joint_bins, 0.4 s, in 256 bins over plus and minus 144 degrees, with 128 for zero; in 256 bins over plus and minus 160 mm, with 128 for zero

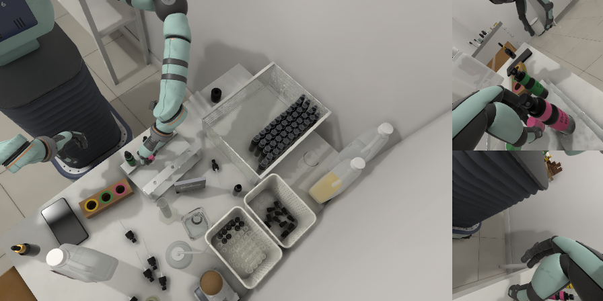R joints 80 54 -77 110 117 -56 -55, 434 -41 91, 29 14 -95, -60 80 -6, 38, tips 13 14 105, 20 64 106, 5 65 105. L joints 85 52 -90 80 135 -47 -44, 562 117 49, 0 0 -100, -13 99 0, 11, tips 13 -26 105, 21 -50 106, 5 -49 105. Torso joints 186. Base. Camera 917 9 928, -23 32 -92, 66 74 9

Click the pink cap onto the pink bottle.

128 128 128 128 128 128 128 120 128 128 128 128 128 128 128 128 128 135 135 128 137 130 125 135 0 128 128 128 128 128 128 128 128 128 128 128 128 128
